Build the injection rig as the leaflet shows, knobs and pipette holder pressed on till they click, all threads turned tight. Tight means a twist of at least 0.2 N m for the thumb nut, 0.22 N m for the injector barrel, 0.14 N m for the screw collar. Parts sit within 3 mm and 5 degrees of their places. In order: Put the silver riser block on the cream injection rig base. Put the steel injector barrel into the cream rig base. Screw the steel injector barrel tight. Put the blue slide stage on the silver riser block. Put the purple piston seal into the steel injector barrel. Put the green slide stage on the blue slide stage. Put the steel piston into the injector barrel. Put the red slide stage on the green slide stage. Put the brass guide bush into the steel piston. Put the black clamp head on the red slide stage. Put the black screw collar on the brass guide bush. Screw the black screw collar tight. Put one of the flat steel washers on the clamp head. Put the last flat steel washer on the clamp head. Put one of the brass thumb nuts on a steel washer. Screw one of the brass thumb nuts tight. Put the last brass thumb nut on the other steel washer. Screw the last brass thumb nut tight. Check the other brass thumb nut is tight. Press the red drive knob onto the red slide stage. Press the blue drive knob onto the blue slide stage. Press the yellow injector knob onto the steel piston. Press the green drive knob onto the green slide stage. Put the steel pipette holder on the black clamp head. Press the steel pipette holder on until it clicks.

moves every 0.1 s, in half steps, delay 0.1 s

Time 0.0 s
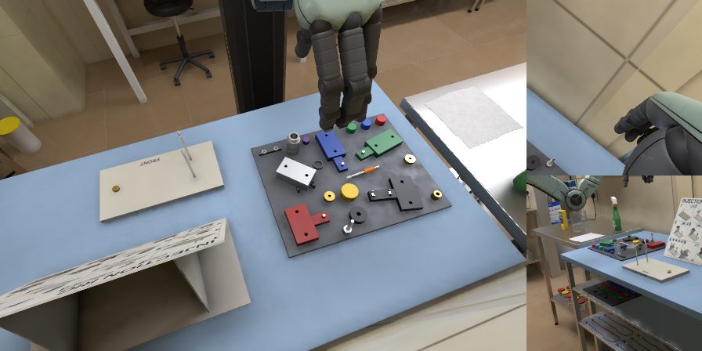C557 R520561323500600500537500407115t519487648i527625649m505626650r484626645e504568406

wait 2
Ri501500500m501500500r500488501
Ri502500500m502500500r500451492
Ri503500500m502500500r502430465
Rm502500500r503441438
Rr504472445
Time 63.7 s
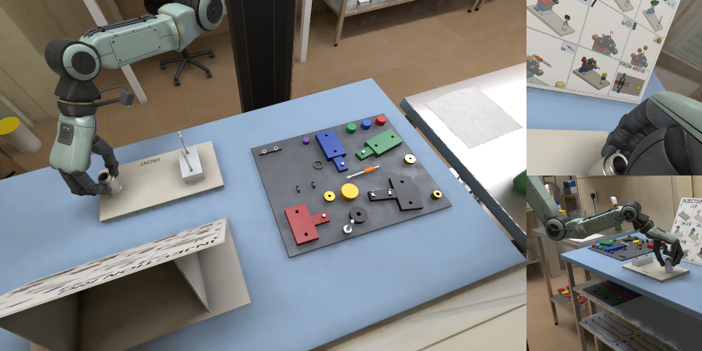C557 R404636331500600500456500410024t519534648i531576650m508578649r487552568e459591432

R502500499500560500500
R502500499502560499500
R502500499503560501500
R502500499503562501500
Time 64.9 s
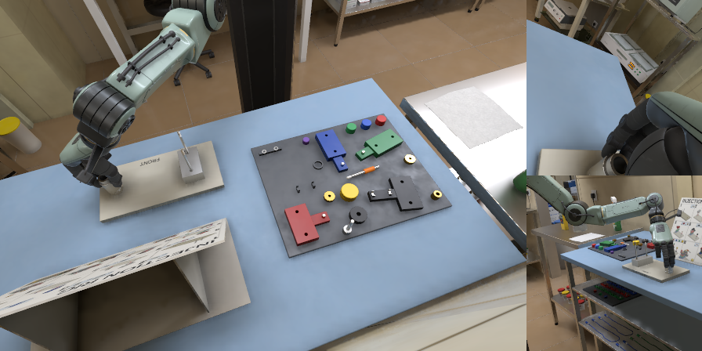C557 R404636331500600498407500538024t519534648i531576650m507578649r487552568e462576406

R501498497504540498500
R501500497504532498500
R502498499502528499500
R502498499501528497500
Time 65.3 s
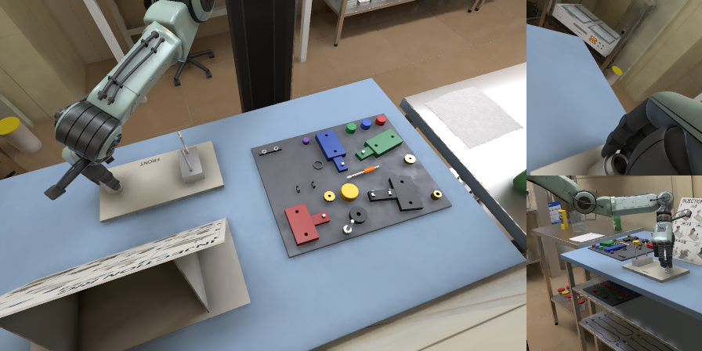C557 R404636331499600499421500561024t519534648i531576650m507578649r487552568e459565396

R501500497501528497500t505517496
R501500497502526499500
R502498499502516499500
hold
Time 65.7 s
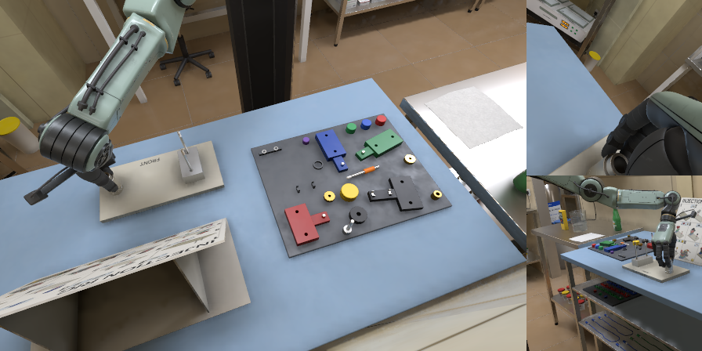C557 R405636331499600500433500574024t519534648i531577650m507578649r487552568e456554389

Rt504517495
hold
Rt503512497i499493498m500495498
R502500499501498497500t501503499i500498499m500498499
R502498499501496497500t500499500i500501500m500501500
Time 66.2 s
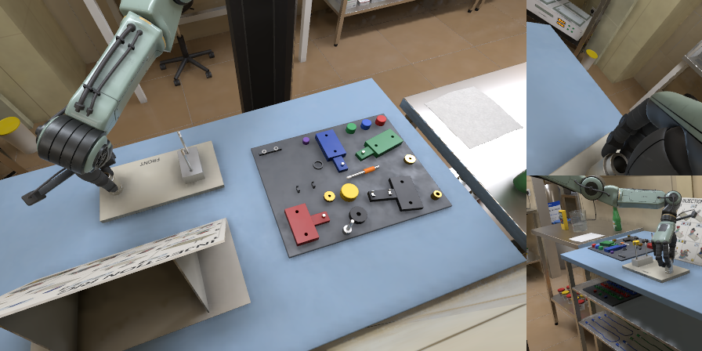C557 R405636331500600500433500574025t519534648i531577650m507579650r487552568e456554389

R502498499500496500500
R502500499500494500500t500499500
R500500500502494499500t500499500i500501500m500501500
R500500500502490499500t500496500i500503500m500503500
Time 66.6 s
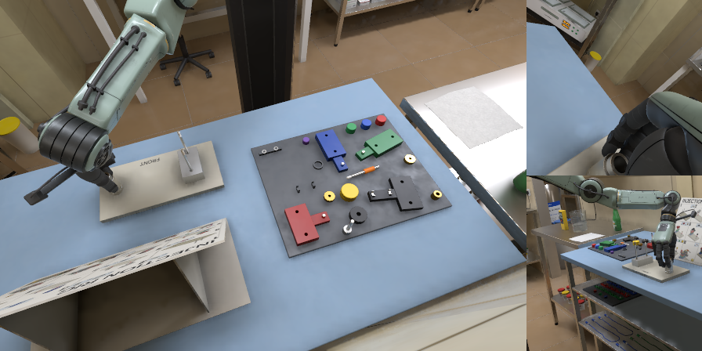C557 R405636331500600500430500572028t519532648i531579650m507580650r487552568e457556390

R502500499499478498500t500495500i500504500m500505500
R503502501499466498500t500497500m500503500
R502502504500460500500i500502500m500501500r500498505
R501500502501460502500r500499506
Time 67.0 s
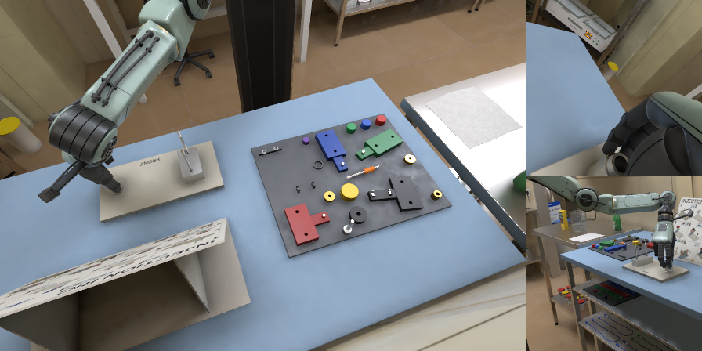C557 R405635331501600500416500554036t519528648i531583650m507584650r487551569e460568399

R501500502498462501500m501499500r500499506
R500502500498454501500r500499506
R499502503500442500500r500498505
R499500503500434500500r500498505
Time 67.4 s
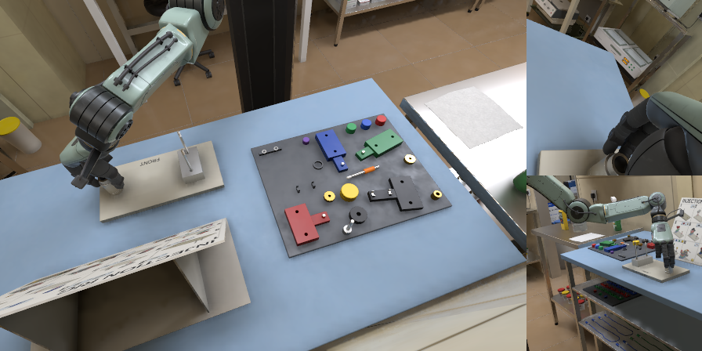C557 R405636331501600501402500519036t519528648i531583650m508583650r487549577e464580410

R501500502498432501500
R501500502498432501500
R499502503498432501500
R498502501497434499500
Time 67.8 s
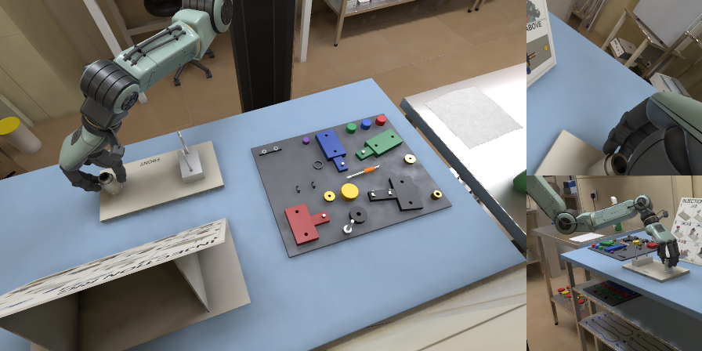C557 R405635331500600501406500466036t519528648i531583650m508583650r487548580e465589424

R498502501499436498500
R498500501499440498500
R498500501497440499500
R500502500497440499500
